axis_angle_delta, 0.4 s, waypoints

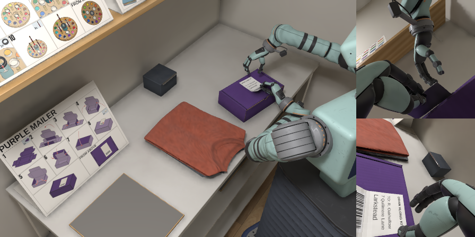R 574 -84 126, -12 7 -99, 54 84 0, 34, tips 13 16 104, 18 63 105, 4 62 105. L 486 -73 100, 89 13 -44, -43 -13 -90, 0, tips 12 -37 103, 18 -42 105, 4 -44 105. Base. Camera -343 845 1140, 60 -35 -72, -51 -86 0

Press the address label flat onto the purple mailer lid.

right position: -0.8 2.3 -3.1; thumb: 0.0 0.0 0.0; index: 0.0 0.0 0.0; middle: 0.0 0.1 0.0
left position: 0.1 0.0 0.0; rotation: -0.47 -0.88 0.00 0.4; thumb: 0.7 -3.2 -2.0; index: -0.3 2.3 -1.4; middle: 0.0 1.4 -0.8
base: 0.0 0.0 0.0
